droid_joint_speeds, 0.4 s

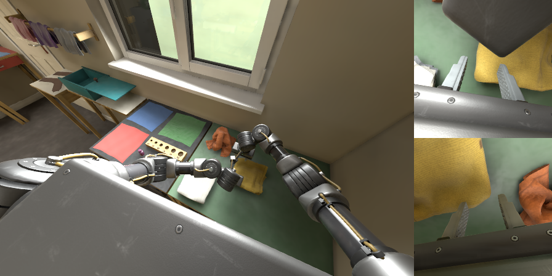R joints 50 -5 -56 49 -69 -59 -59, 566 -8 65, 18 -3 -98, 9 100 -2, 50. L joints 29 13 -70 99 -35 -82 102, 440 9 67, 50 -7 -87, -9 -100 3, 51. Torso joints 899. Base. Head 22 53. Camera 119 28 786, 56 23 -80, 38 -93 0

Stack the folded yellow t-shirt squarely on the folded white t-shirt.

[0.02, -0.03, 0.00, -0.06, 0.01, 0.01, -0.03, 0.55, 0.03, 0.00, -0.05, -0.01, 0.03, 0.00, 0.02, 0.54, 0.000, 0.000, 0.000, 0.000, 0.00, 0.00]
